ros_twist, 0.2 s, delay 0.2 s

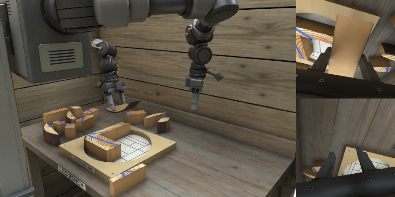R 570 -193 224, 1 7 -100, -82 -58 -5, 48. L 433 178 153, 0 -35 -94, 99 14 -5, 62. Base. Camera -213 -854 556, 60 74 -29, 77 -63 -1

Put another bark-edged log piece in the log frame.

right_twist: {linear: {x: -0.170, y: 0.197, z: 0.010}, angular: {x: 0.98, y: -0.50, z: 1.21}}
right_gripper: {position: 0.048}
left_twist: {linear: {x: -0.013, y: -0.196, z: 0.041}, angular: {x: -0.47, y: 0.84, z: 1.41}}
left_gripper: {position: 0.052}
cmd_vel: {linear: {x: 0.000, y: 0.000}, angular: {z: 0.00}}
